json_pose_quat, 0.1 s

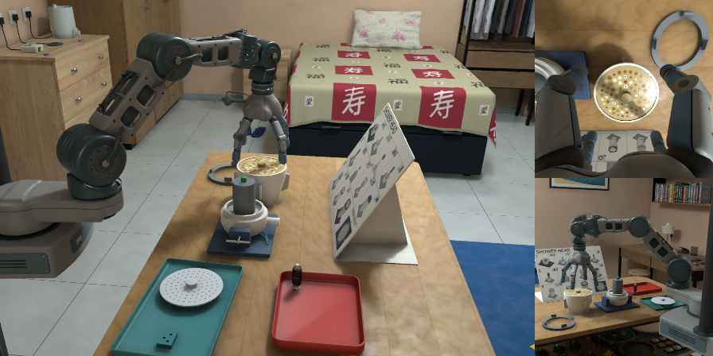R 595 302 155, 0 0 -100, 79 61 0, 155, tips 0 -87 157, 87 0 158, 0 87 158, -87 0 157. Base. Camera 554 -1037 675, 4 91 -41, 100 -4 1
{"arm": {"position": [0.595, 0.302, 0.155], "rotation": [0.001, -0.443, -0.897, 0.001], "gripper": 0.155, "thumb": [0.000, -0.087, 0.157], "index": [0.087, 0.000, 0.158], "middle": [0.000, 0.087, 0.158], "ring": [-0.087, 0.000, 0.157]}, "base": [0.000, 0.000, 0.000]}

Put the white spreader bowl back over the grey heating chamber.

{"arm": {"position": [0.596, 0.306, 0.146], "rotation": [-0.001, -0.438, -0.899, -0.003], "middle": [0.000, 0.088, 0.158], "ring": [-0.087, 0.000, 0.158]}}
